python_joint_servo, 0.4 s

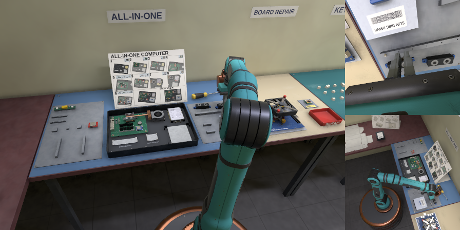R joints 16 0 107 0 73 -24, 623 -166 71, 0 0 -100, -14 99 0, 8. Camera -293 213 786, 75 -8 -65, -7 -100 3
arm.servo_j([0.287, 0.001, 1.860, 0.000, 1.282, -0.423])
arm.gripper.move(0.008)

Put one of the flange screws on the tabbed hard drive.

arm.servo_j([0.116, -0.083, 1.925, 0.001, 1.303, -0.253])
arm.gripper.move(0.006)
